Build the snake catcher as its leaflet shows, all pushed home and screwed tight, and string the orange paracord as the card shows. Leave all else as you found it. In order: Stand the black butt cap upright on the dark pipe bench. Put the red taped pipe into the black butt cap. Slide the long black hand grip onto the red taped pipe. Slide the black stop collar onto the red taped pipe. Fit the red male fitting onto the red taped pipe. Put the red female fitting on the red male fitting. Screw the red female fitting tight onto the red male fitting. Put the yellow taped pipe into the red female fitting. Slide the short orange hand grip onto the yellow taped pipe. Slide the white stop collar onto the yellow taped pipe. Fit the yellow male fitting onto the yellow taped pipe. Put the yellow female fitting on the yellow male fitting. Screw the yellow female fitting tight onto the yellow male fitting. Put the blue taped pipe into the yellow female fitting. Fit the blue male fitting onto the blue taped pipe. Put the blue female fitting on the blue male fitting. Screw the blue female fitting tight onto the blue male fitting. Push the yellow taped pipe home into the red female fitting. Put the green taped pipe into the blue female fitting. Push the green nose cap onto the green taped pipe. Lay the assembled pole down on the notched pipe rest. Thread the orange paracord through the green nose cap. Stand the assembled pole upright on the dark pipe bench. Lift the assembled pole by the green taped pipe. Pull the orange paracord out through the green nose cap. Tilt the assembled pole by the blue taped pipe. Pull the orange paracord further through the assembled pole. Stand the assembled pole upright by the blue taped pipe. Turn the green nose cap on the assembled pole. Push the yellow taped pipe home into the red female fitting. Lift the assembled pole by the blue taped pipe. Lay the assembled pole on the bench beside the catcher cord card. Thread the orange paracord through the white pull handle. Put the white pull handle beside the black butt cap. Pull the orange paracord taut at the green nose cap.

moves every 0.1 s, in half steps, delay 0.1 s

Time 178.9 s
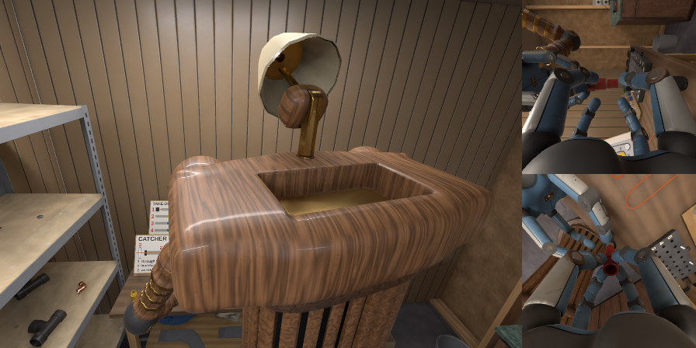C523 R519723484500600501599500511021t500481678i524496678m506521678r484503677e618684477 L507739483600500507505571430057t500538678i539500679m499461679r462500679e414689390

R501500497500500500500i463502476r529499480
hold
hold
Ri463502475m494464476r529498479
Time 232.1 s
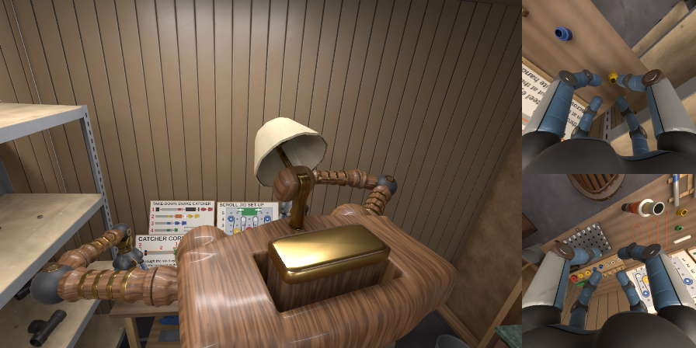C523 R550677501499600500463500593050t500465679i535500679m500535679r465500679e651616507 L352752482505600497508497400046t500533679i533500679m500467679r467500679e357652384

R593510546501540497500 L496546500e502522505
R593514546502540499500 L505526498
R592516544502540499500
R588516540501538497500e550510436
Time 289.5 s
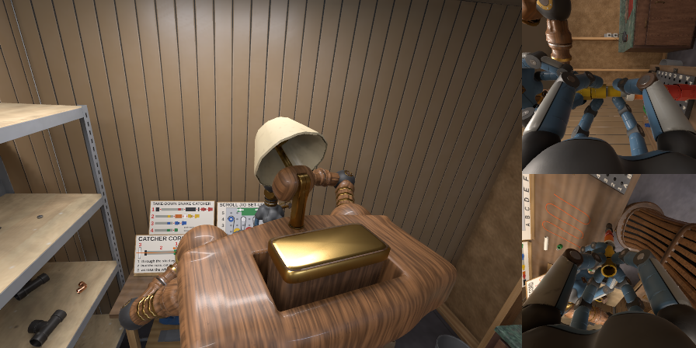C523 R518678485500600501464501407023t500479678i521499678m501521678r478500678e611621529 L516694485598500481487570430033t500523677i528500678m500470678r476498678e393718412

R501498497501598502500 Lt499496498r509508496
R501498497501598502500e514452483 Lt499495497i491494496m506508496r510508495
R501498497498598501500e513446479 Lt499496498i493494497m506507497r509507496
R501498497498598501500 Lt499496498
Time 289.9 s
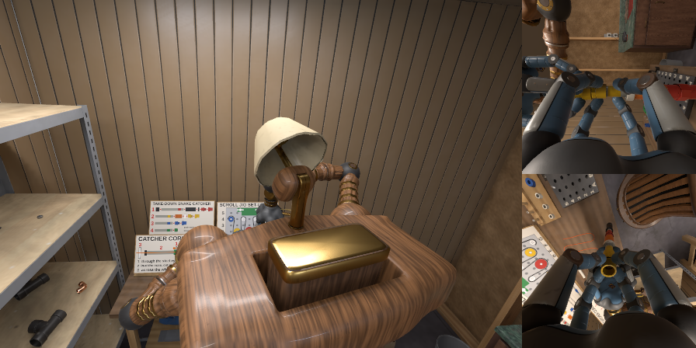C523 R518678485500600501410500457023t500479678i520499678m501521678r478500678e613609525 L516694485598500481487570430034t500523677i528500678m500470678r475498678e393718412

R501498497500598500500i482502490m497481490 Lt499496498
R501498497500598500500e506446475 Lt499496498
R499500498501598502500
R501498497501598502500e504442470 Lt499495498i492494496
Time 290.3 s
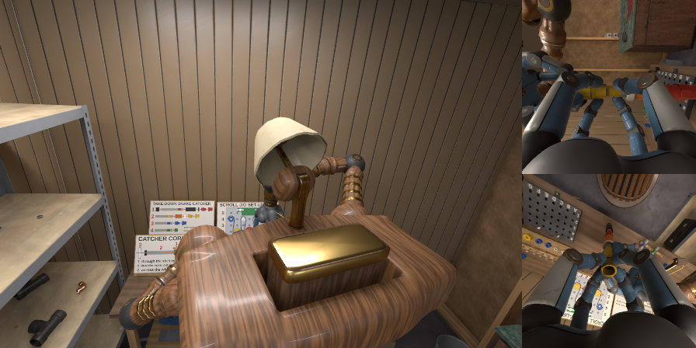C523 R518678485500600501405500531023t500479678i520499678m500521678r478500678e615596520 L516694485598500481487570430034t500523678i529500678m500470678r475498678e393718412

R501498497498594501500
R502500499498588501500e500450470 Lt499496498
R500498500501578502500e499468478
R501498497501548502500
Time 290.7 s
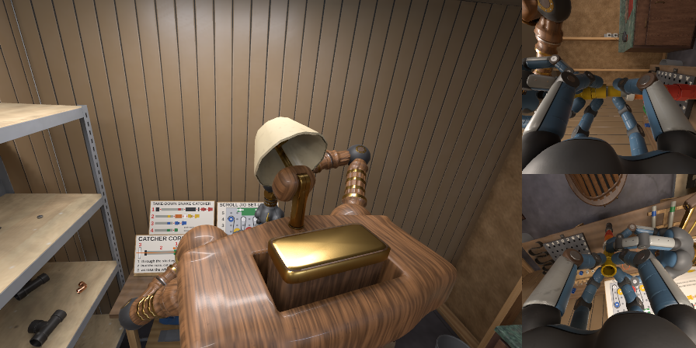C523 R518678485500600501454499589023t500479678i520500678m500521678r478500678e615582512 L516694485598500481487570430034t500523678i528500678m500470678r475498678e393718413

Lt499495497m506508496r510508494
R502498499500502500500 Lt499494497i490494496m506510496r512508494
Lt499494497
Rt500510494i485501492m498484491r516499491 Lt499493497i488494495m506511495r513509494
Rt500504498i494500497m499494497r506500497e499520513 Lt499493497
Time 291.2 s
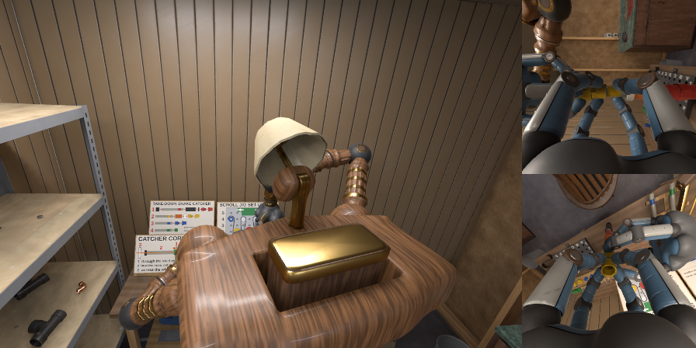C523 R518678485500600501461499592023t500479678i520500678m500521678r478500678e615581511 L516694486598500481487570430034t500523677i528500678m500470678r476498678e393718413

R501500497500496500500t500499500i501500500m500501500r499500500e502536523 Lt499493497
R501500497500476500500t500499500i501500500r499500500e502556534 Lt499493496r513509493
R501500497500452500500t500498500i502500500m500502500r498500500 Lt499493496
R502500499500442500500t500498500i502500500m500502500r498500500 Lt499493496i489493494
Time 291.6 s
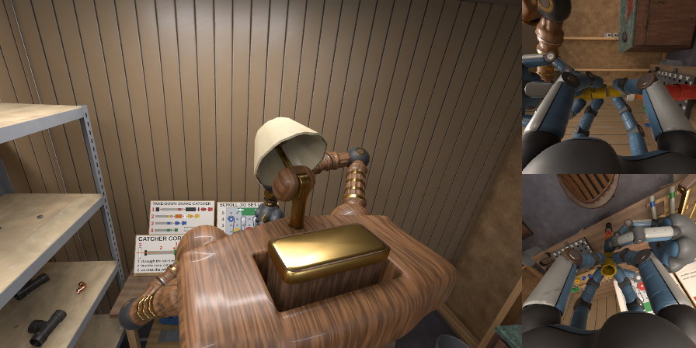C523 R518678485500600501454499589026t500477678i522500679m500523679r476500679e615588515 L516694485598500481487570430033t500523677i528501678m499470678r476498678e393718413

R504498498500432500500t500496500i505500500m500505500r496501500 Lt499493496
R501498497502414499500t500495500i505500500e494552525 Lt499493496
R501500497502404499500 Lt499493497i489493495
R501500497501402497500r498500500e487556525 Lt499493497
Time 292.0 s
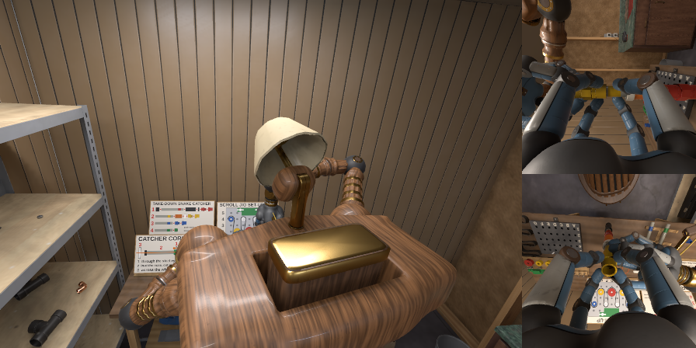C523 R518678485499600501414499551034t500473678i526500678m500527679r473500679e616600521 L516694485598500481487570430033t500523677i528501677m499470678r476498678e393718412

R501500497501404497500m500501500 Lt499493497
R501500497500410500500i501500500e489546516 Lt499493496
R500500496500416500500e495524509 Lt499496498i493494497m506506497r508507496
R501498497502414499500 Lt499495497i491494496m506508496r511508495
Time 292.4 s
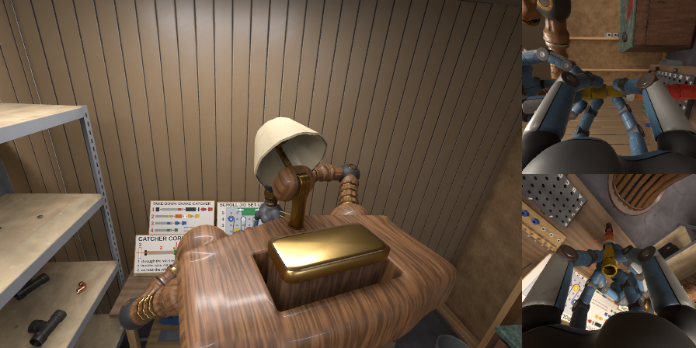C523 R518678485500600500402500480038t500471678i528500678m500528679r471500679e614612526 L516694486598500482487570430033t500523677i528500678m499470678r476498678e393718412

R501498497502408499500e489542514 Lt499493497i489494495m506510496r512508494
R501500497502406499500 Lt499496498i493494497m506506497r509507496
R501500497502404499500 Lt499495498i492494496m506508497r510508495
R501500497499404498500e483548512 Lt499494497i491493495r511508494
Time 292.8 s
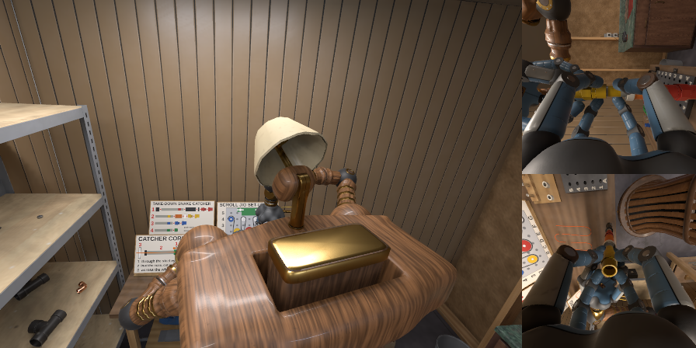C523 R518678485499600500438500422038t500471678i529500678m500529679r471500679e612620528 L516694485598500482487570430034t500523677i528501678m500470678r476498678e393718412

R501500497501404497500 Lt499493497i489493495m506510496r512508494
R501498497502404499500 Lt499493496m506511495r513509493
R500498496500404500500e484550509 Lt499493496
R501500497500404500500 Lt499496498i493494497m506506497r508507496
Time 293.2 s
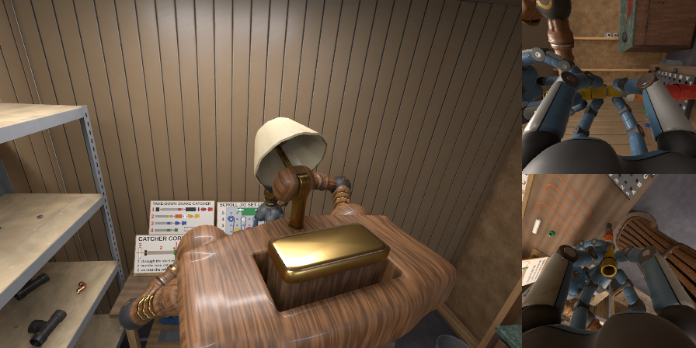C523 R518678485500600500508500400038t500471678i529500678m500529679r471500679e608631531 L516694485598500481487570430033t500523677i528500677m499470678r476498678e393718413

R501500497502402499500e484546507 Lt499496498
R501500497502402499500 Lt499496498
R501500497502426499500 Lt499496498
R501500497500466500500
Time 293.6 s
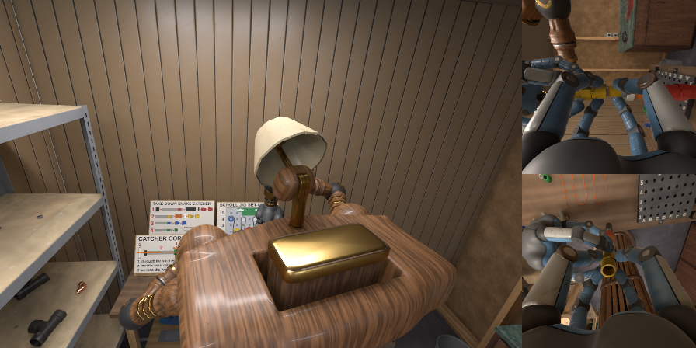C523 R518678485500600500579500438038t500471678i529500678m500529679r471500679e603643533 L516694485598500481487570430034t500523677i528500678m500470678r475498678e393718412

Lt499495497i491494496m506508496r510508495
Lt499494497m506509496r511508494
Lt499494498r511508495
Rt500504500i496500500m500495500r505500500e506488499 Lt499494498i491493496
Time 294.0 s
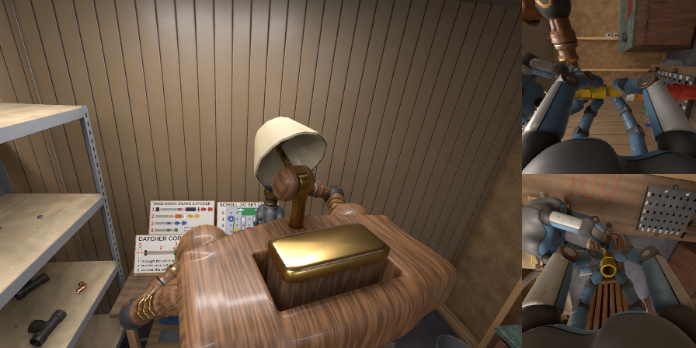C523 R518678485500600500583500445038t500471678i529500678m500529679r471500679e603644533 L516694485598500481487570430034t500523677i528501678m500470677r476498678e393718412

R501498497e513480499 Lt499494498
Rt500504500i496500500m500495500r505500500e510482498 Lt499495497i492494496m506507497r509508495
Rt500504500i496500500m500495500r505500500 Lt499496498i493494497m506506498r509507496
Rt500504500i496500500m500495500r505500500 Lt499496498
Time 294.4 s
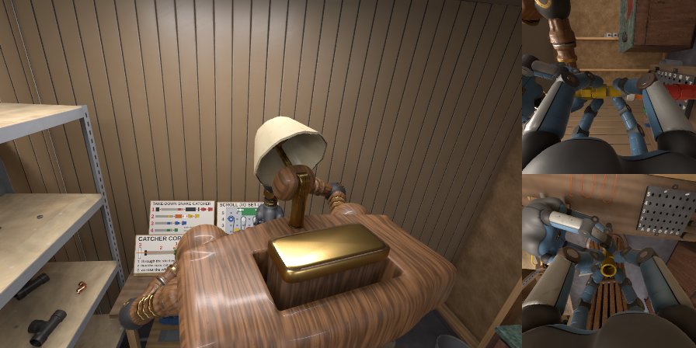C523 R518678485500600500583500445028t500476678i524500679m500523679r476500679e604640532 L516694485598500481487570430034t500523678i528500678m500470678r475498678e393718412

Rt500504500i496500500m500495500r505500500 Lt499496498
Rt500499500i495500500m500499499r500500499 Lt499496498m506507497
Rt500504498i493500497m500492496r508500496 Lt499496498
Rt500510494i486500492m500484491r516500491 Lt499496498
Lt499495498
Lt499495498
Re510484498 Lt499496498
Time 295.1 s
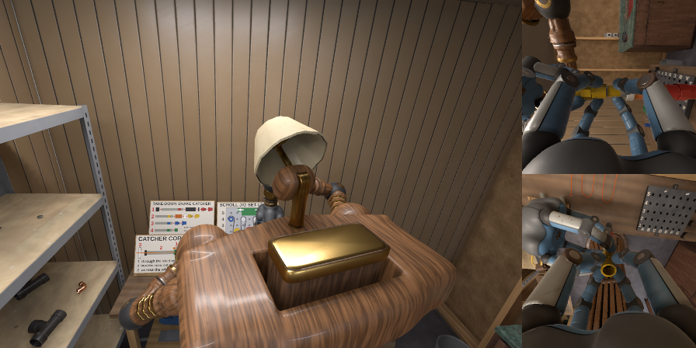C523 R518678485500600500583500445023t500478678i521499678m500521679r479500679e604640532 L516694485598500482487570430034t500523678i529500678m500470678r475498678e393718412

Rt500509496 Lt499496498
Lt499495498
Lt499495498
Lt499495498
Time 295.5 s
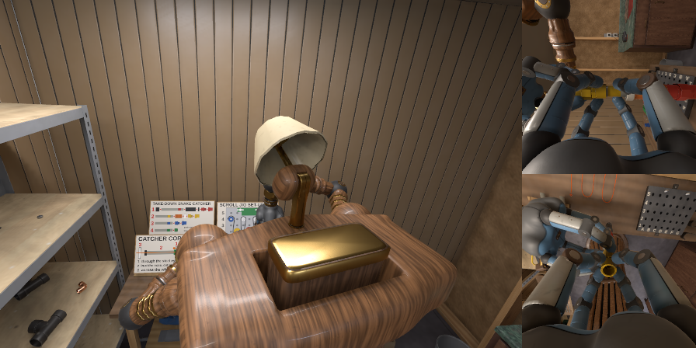C523 R518678485500600500583500445023t500478678i521499678m500521679r479500679e605637532 L516694485598500482487570430034t500523678i529500678m500470678r475498678e393718412

Lt499496497
R501498497500522500500e505488498 Lt499496497
R501500497500562500500
R501498497500590500500t500510495i486501492m499484492r516499492e516458493 Lt499495498
R501498497500598500500t500511493i483501490m499482490r518499490 Lt499495498i491494496m506508497r510508495
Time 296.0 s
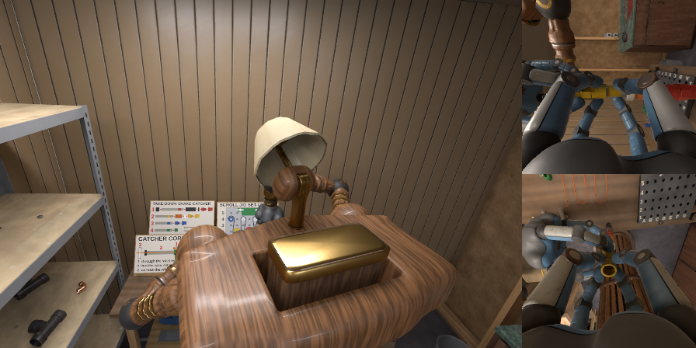C523 R518678485500600500562500422023t500478678i521499678m501521679r479501679e607634532 L516694485598500481487570430034t500523677i529500678m500470678r475498678e393718412

R502500499501598502500t500513493i481501489m499480489r520499489e521452488 Lt499495497
R502498499501596502500 Lt499495497m506508496
R501498497500596500500e514450487 Lt499495497
R501498497500598500500 Lt499494498i491493496m506509496r511508494
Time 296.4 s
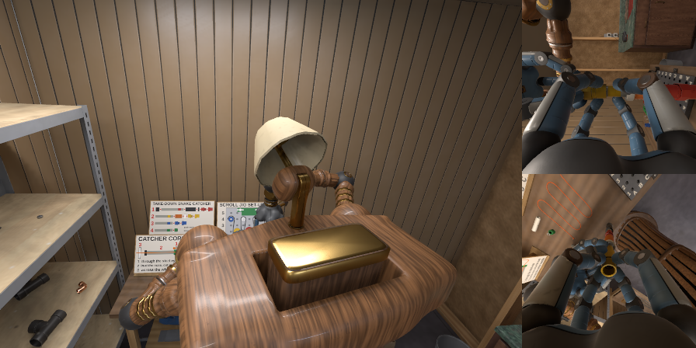C523 R518679485500600501492500400022t500479678i521499678m500520679r479500678e611623529 L516694485598500481487570430034t500523677i528500678m500470678r475498678e393718412

R501498497500598500500 Lt499494498m506510496r512509494
R501498497500580500500e512460488 Lt499493497i489493495m506511495r513509493
R502498499500542500500 Lt499493496
Lt499494497i491493496m506509496r511509494
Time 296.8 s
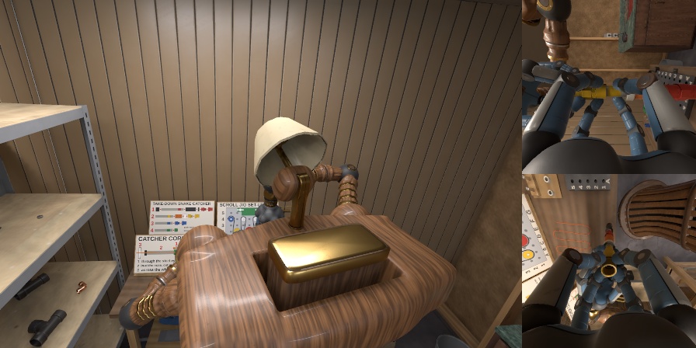C523 R518678485500600501433501425022t500479678i521499678m500520679r479500678e613612526 L516694485598500481487570430033t500523677i528500678m499470678r476498678e393718413

Lt499494496i490493495m507510495r512509493
R501498497500500500500t500509495i486501492m498485492r515499492 Lt499493497i489493495m507511495r513509494
Rt500509496i487501493m498486493r514498493 Lt499493497
Lt499493497r513509494
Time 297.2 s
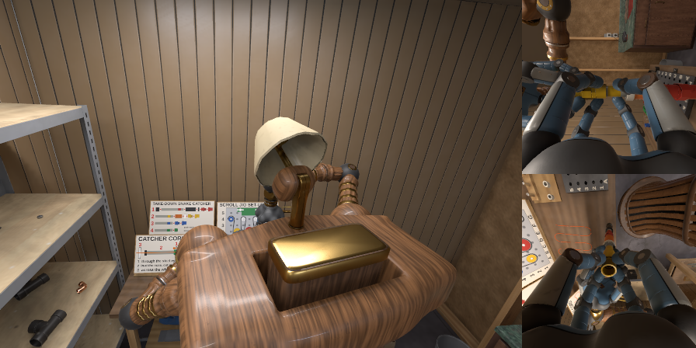C523 R518678485500600501432501427023t500478678i521500678m500521679r479500679e613611526 L516694486598500481487570430033t500523677i528500678m499470678r476498678e393718413

Rr514499493 Lt499493496
Rt500510495i486500493m499485492r516499492 Lt499492496i487493494m507513494r515510492
Rt500516491i478500487m499477486r524499486 Lt499484491i477493487m506524487r525510484
Rt500517490i476500485m499475484r526499484 Lt499479487i468494480m506532481r534509477
Lt499479486
Lt499479487i470493481m507531481r533510478
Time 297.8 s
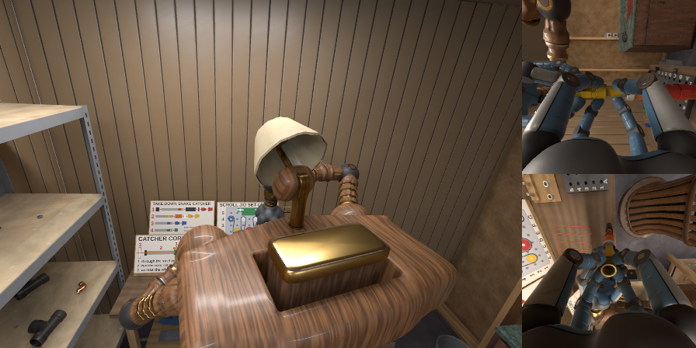C523 R518679485500600501432501427022t500479678i521500678m500520678r479500679e613611526 L516694485598500481487570430031t500522677i527501677m499471677r477498677e393718413

Lt499480488i473490484m508531481r532511479
Lt498480488i474490484r532512479
Lt498480488i474489484r531513479
Lt498480488
Lt498480488r531514479
R501498497500512500500 Lt498480488i474488484m508531480
R501498497500528500500 Lt498480488
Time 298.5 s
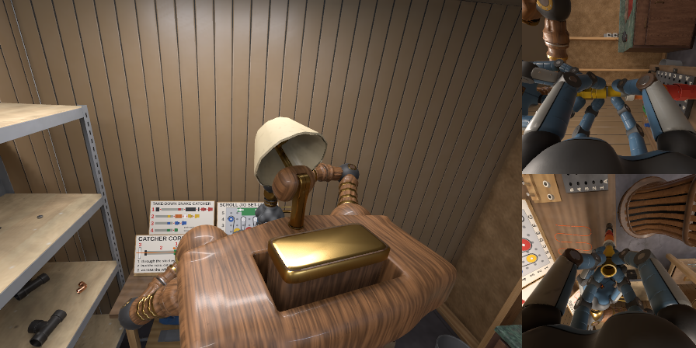C523 R518679485500600501431501427022t500479678i521500678m500520678r479500678e613611526 L516694485598500481487570430030t500521676i524502676m498472677r478497677e393718413

R501498497500536500500 Lt498480488r531515479
R501498497500536500500t500518489i475500484m499474484r527500483e508482494 Lt498480487i474487484
R502498499498536501500t500521487i472500481m499470481r531500480 Lt498480487m509531480
R502498499500536500500t500523486i468500479m499467478r534500477 Lt498480487r531516478
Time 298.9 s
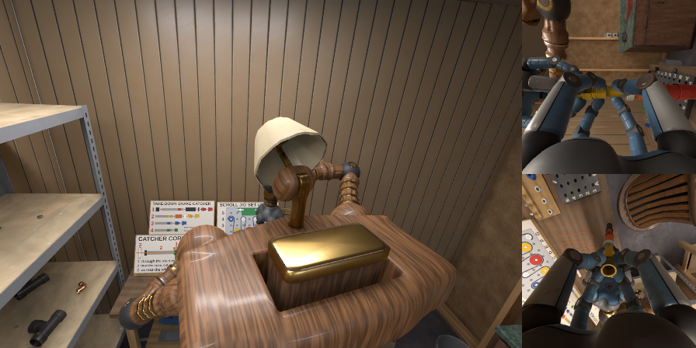C523 R518679485500600501416501445022t500479678i521499678m500520678r479500678e614607524 L516694485598500481487570430029t500521676i524502676m498472677r478497677e393718413

R502498499500536500500t500524485i467500477m499465476r535500476 Lt498480488i474486484
R501498497501536502500t500523486i468500479m499467478r533499478 Lt498480488r531517478
R501498497501536502500t500517490i476500485m499474484r526499484e501506502 Lt498480488
R501498497500536500500i477501486m498475485r525499485e495522509 Lt498480488i474485484
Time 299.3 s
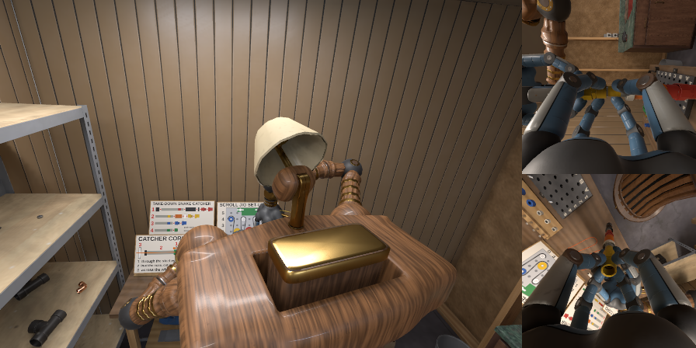C523 R518679485500600501404500471021t500479678i521499678m500520678r480501678e615604523 L516694485598500481487570430029t500521676i524502676m498472677r478497677e393718413

R502498499498538501500i475501485m498473484r527498484 Lt498481488i476485485m509530481r530518479
R501498497500538500500t500520488i471502482m497470481r530498481 Lt498482488i476484485
R501498497500536500500t500523486i468502479m497467478r533497478 Lt498480488i475484484m510532480r531518478
R500498496500536500500t500524485i466503477m496465476r534497476e501502502 Lt498480488
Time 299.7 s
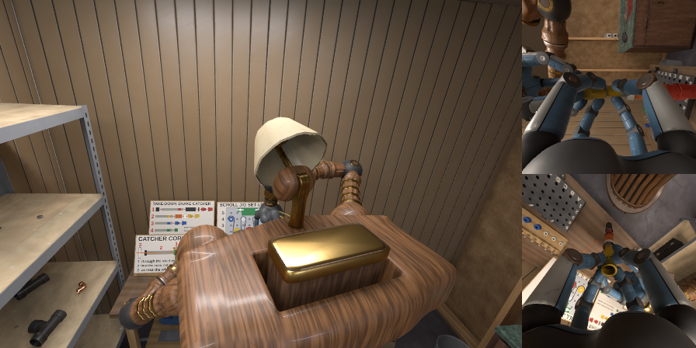C523 R518679485500600501400500499022t500479678i521498678m502520678r480501678e614604523 L516694486598500481486570430029t500521676i524502676m498472677r478498677e393718413

R501498497500538500500e498524510 Lt498481489i474483484m511529482r531519478
R500498500500536500500m495466476 Lt498481489
R500498500500536500500 Lt498481489
R501498497501538502500i466505477m493466476r534494477 Lt498481488m512529481r531520477
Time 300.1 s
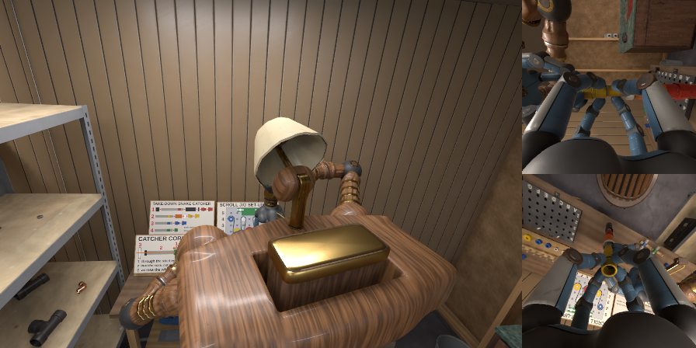C523 R518679486500600500404500529021t500479678i521497678m503520678r481503678e614604523 L516694486598500481486570430027t500520676i524502676m497474676r478498677e393718413

R500498496501538502500e503494497 Lt498481488
R500498496500536500500i466508477r533492477e499524512 Lt497481488i474482483
R499498498500524500500e495530513 Lt497481488m513529481
R500498500500510500500i466509477m491466477r533490477 Lt497481488
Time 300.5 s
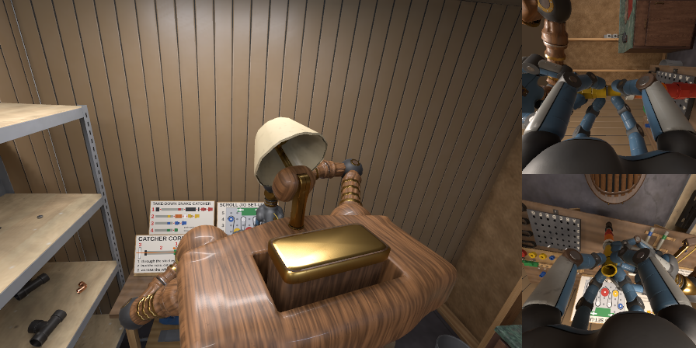C523 R518679485500600501414500552021t500479678i521496678m504520678r481504678e614605523 L516694485598500481486570430027t500520676i524502676m497474676r478498677e393718413

Lt497481488
Ri466511477m489466477r533489477 Lt497482488i474481483m514529481
R500498496501502502500 Lt497482489
R501498497501512502500t500524484m489466476r533488476 Lt497482489
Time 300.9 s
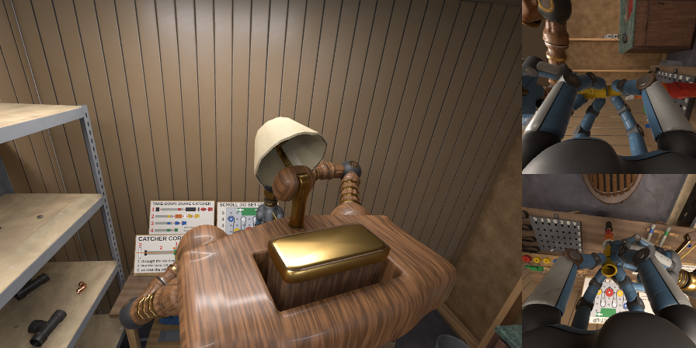C523 R518679485500600500416500555021t500479678i521496678m504520678r481504678e614607524 L516694485598500480486570430026t500520676i524502676m497474676r478498677e393718413

R501498497500524500500i467512476m489466476r534487476 Lt497482489
R499498498500522500500 Lt497482489m515530481
Lt497482489
Rt501524485i467513477m488466476r534487476 Lt497483489m516530480
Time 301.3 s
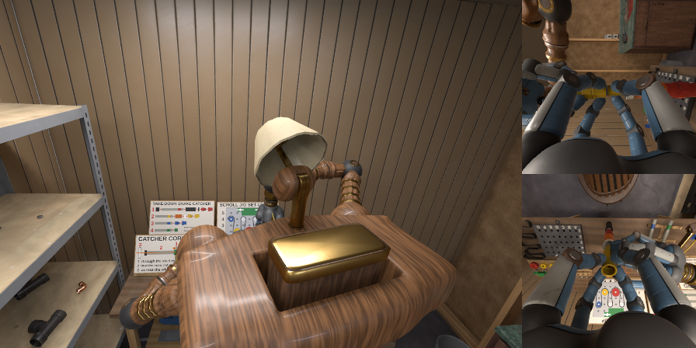C523 R519679485500600500423500564021t500479678i521496677m504520678r481503678e615605523 L515694485598500480486570430026t500519675i524502676m497474676r478498677e393718413

Lt497483489r532519476
Rt501524485i467514477m487466476r534486476 L501498497500500500500t497483489
Lt497483489
Lt497484490m517530479r532519477
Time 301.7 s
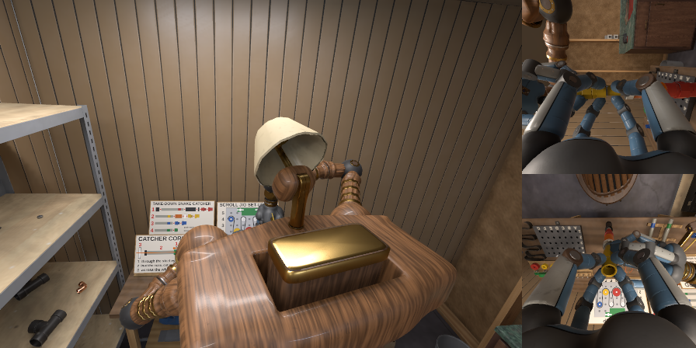C523 R518679485500600500424500564021t500479678i521497677m503520678r480502678e615605523 L515694485598499479486571431025t500519675i524502676m497474677r478498677e393718413

Lt497484490
L501498497500500500500t497484490m518530479r532519476
Lt497484490
Lt500483489i472498482m503530481r531502478
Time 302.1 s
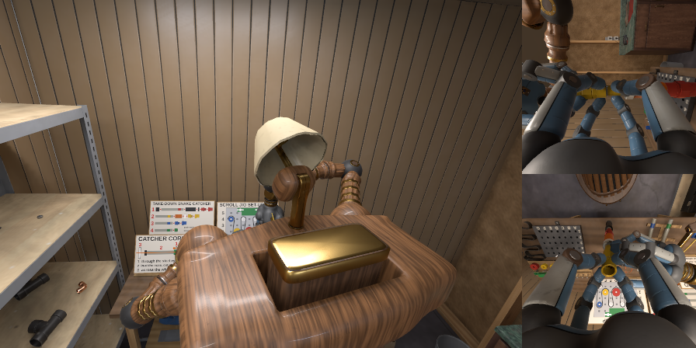C523 R518679485500600500423500564021t500479678i520501677m501520678r480500678e615605523 L515694485598499478485571431026t500519675i524502676m497474677r478498677e394718414

Rt501524484i469509478
hold
R501500497t501524484i471503479r534494476 Lt500492496i486497493m504515492r517504491
R501502497t501523485i472498480m502467477r533499477 L503500497501494502500t500501501i503496502m504500500r500504500
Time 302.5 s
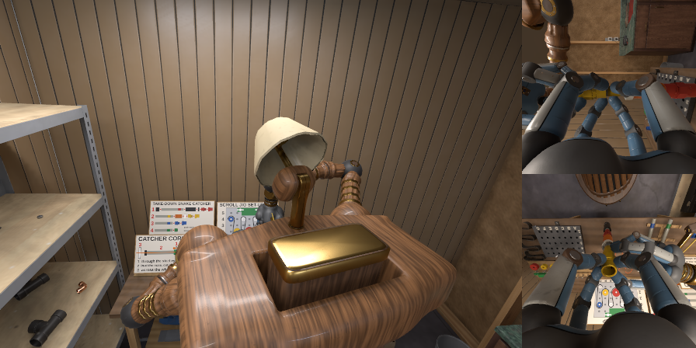C523 R518679485500600500424500564020t500480677i518507676m492519678r480493678e615605523 L515694485598499478485570431021t500516673i519506672m492476676r481493676e393718414

R501504497i473495481m506468478r533503477 L504500498501492502500t500504502i507496504m504497501r497504501
Ri474492482m509468478r533506477 Lt500505501i508496503m504496501r496504501
Ri474491482m511468478r533507477 Lt500505501i507497502m504496501r496504501
Ri474489482m512468478r533509477 Lt500504501i505499501m503496501r496503501
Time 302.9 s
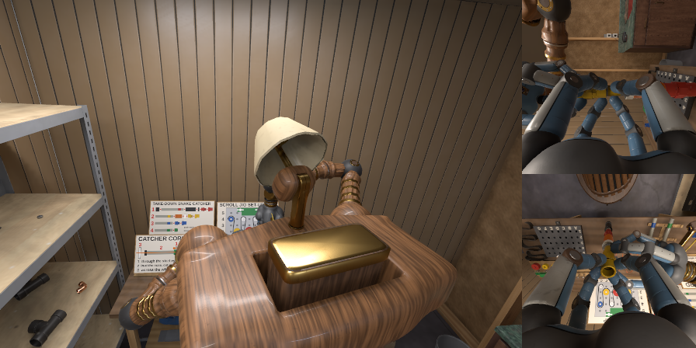C523 R518679485501600501424500565019t500480677i516509676m488518677r481490677e614605523 L515694485598500481487570430025t500518674i523503675m493474676r478494677e393718412

Ri474487482m512468478r533511477 L495500498t500514503i511499502m504489501r486504501
Ri473486482m513468478r533512477 L480498500t500519503i513498502m505485501r482504501
Ri473484482m514468478r533513477 L467498504t500515503i511498502m505486501
Rt499523485i473484481m514467478r533514477 L463498506t500507502i505498502m502495501r493501501
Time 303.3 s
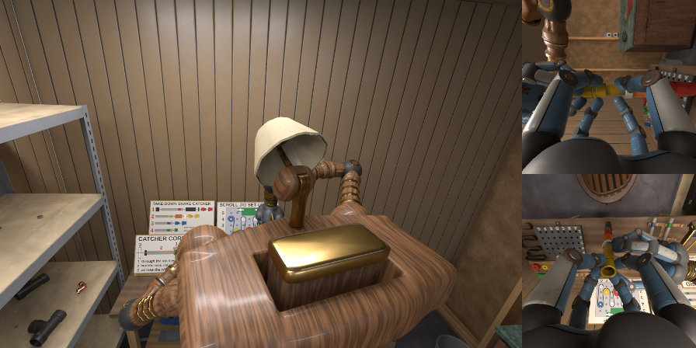C523 R518679485500600501424500565019t500480677i517508676m490519677r481491677e614605523 L513694486598500482487570430048t500532677i533502677m498464677r467499678e393718411

Rt499524485i472484481m514467478r533515477 L469498505i502499501m501502501r499501501e490490498
L486500502i501500501m500504501
Rt499524485i469486479r532514478
L503498497r501500500
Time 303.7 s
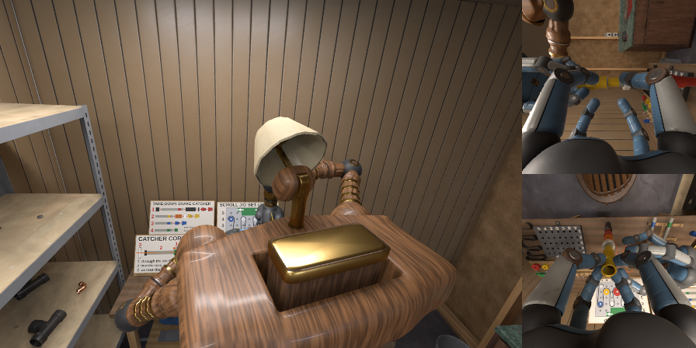C523 R518679485500600501424500565021t500479678i520504677m495519678r482495677e614605523 L507694487598500482487570430059t500539679i538500678m500460679r460500679e391717410

Rt499525484i468486478m510467477r531513478
hold
Rt499525484i466492477m503468478r530508479
Rt500522486i463506475m492467476r529496478
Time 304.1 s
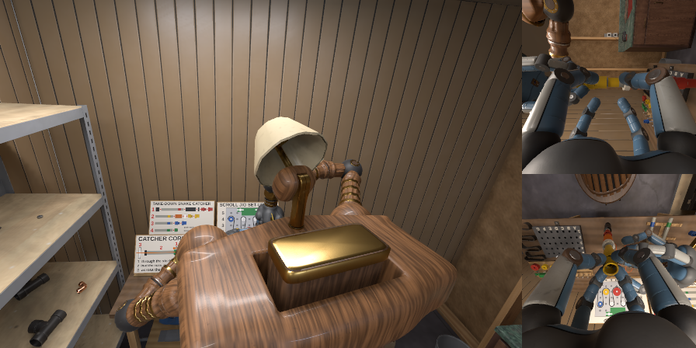C523 R518679485499600501424499565018t500481677i524492679m511518677r487507675e615605523 L507694487598500482487570430058t500539679i539500679m500461679r461500679e391717410

Rr525491481
hold
R507504501
R511504506500500500500
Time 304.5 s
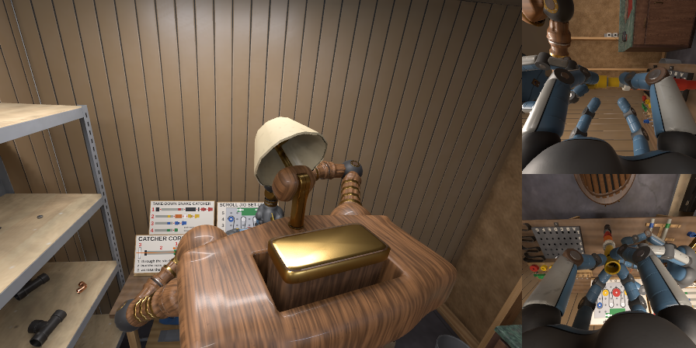C523 R518679485499600500424499565018t500481677i525491679m512518677r488507675e615606523 L507694487598500482487570430058t500539679i539500679m500461679r461500679e391717410

R512504508498500501500
R511504506
R508504503500500500500
hold
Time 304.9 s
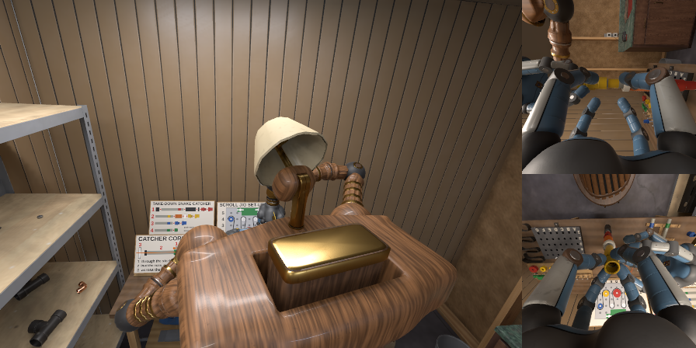C523 R520679487498600498424500565019t500480677i525492679m510519677r487506675e619608523 L507694487598500482487570430058t500539679i539500679m500461679r461500679e391717410

Rm491466476r526495480
hold
R501500497500500500500
hold
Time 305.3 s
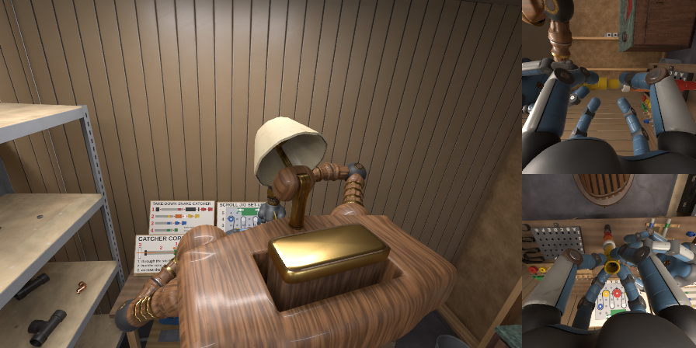C523 R520679487497600498424500565020t500480677i525492679m510519678r487506675e620608523 L507694487598500482487570430058t500539679i539500679m500461679r461500679e391717410

Rr525496481
hold
hold
R501500497502500499500t500514492i475505486m495478487r516498490 L483500501t500496500i496500500m500505500r504500500
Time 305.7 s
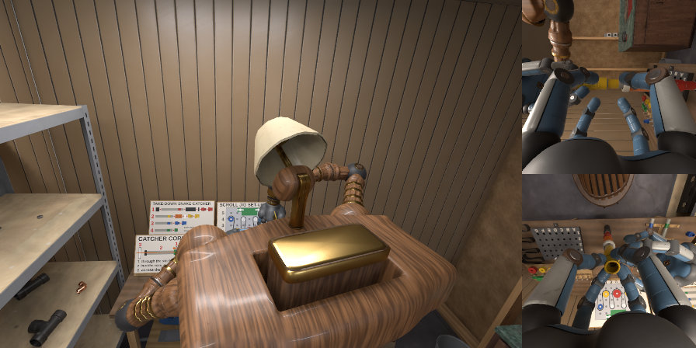C523 R520679487497600497424500565019t500480677i525492680m510519678r487506675e620609523 L507694487598500482487570430058t500539679i539500679m500461679r461500679e391717410

R501502497504500498500t500502499i496501498m499496498r503500498 L463502506499500503500t500495500i495500500r505500500
Rt500499500i501500500m500501500r499500500 L443512506501498513500t500495500m500505500
R501502497t500499500i502500500m499501500r498500500 L432526504502498523500t500498499i496500499m500504498r504500499e455450492
Rt500498500i502500500m499501500r497499500 L435540503501496537500t500491496i486500494m500515494r514500494e441428496
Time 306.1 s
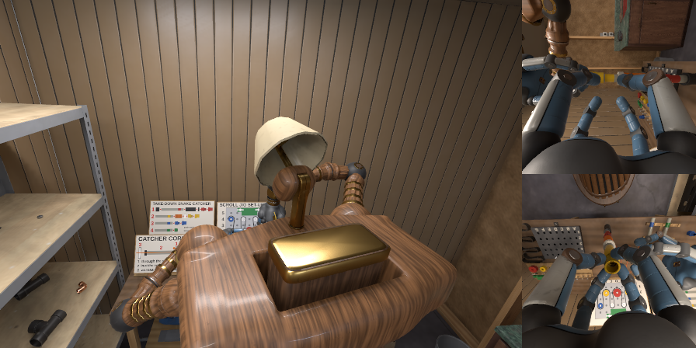C523 R520679487497600498424499565023t500478678i526492680m511521678r487506675e620608523 L498696488598506483483570430048t500534679i534500679m500466679r466500679e388714408

R503498497t500498500i503500500m499502500r497499500 L447548499503496547500t500498499i497500499m500504499r503500499e439418501
R503486497t500491500i508503500m496509500r488498502 L457552497503494551500t500493497i491500496m500510496r509500496e443412506
R504468498t500486501i512505500m495515500r483497503 L462554497504494553500t500491496i487500494m500513494r513500494
R511444504t500490501i507506500m492512501r484496503 L461554496504496553500t500504502i505500503m500493503r495500503
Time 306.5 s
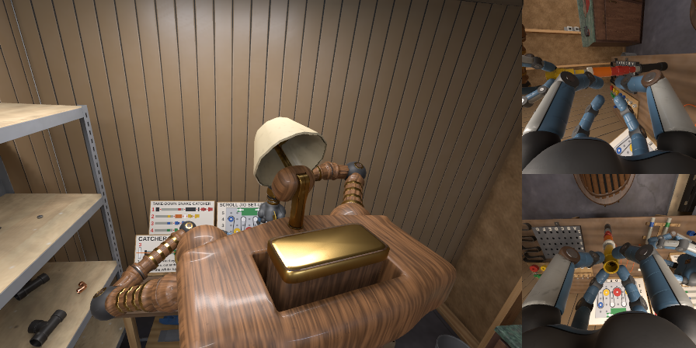C523 R520675487498600499424499565039t500470678i532494679m508528678r477504676e620606522 L484711489589544488460560431027t500525675i523500674m500478674r477500674e373693407

R521434513i503505500m493507501 L463554495504494553500
R544448531r495498502 L463554497504494553500i513500506e469408525
R569470546499500498500r497499501 L463556497503494551500e477410532
R582486556m499500500 L464556498503494551500e484414538
